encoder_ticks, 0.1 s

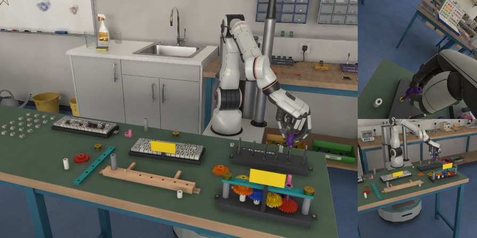R joints -23 -5 113 22 67 -95, 435 307 964, -1 5 -100, 15 99 4, 11, tips 21 49 176, 33 81 178, 9 82 177, -14 61 79, -32 59 72. Torso joints 361. Base. Camera 1560 249 1513, -86 -30 -41, -32 95 0
1790,1992,3330,2304,2816,965,11,21,49,176,33,81,178,9,82,177,-14,61,79,-32,59,72,361,0,0,2048

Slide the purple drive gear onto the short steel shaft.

1788,1993,3334,2307,2810,965,0,22,56,174,32,76,176,8,79,176,-15,61,79,-31,59,72,361,0,0,2048
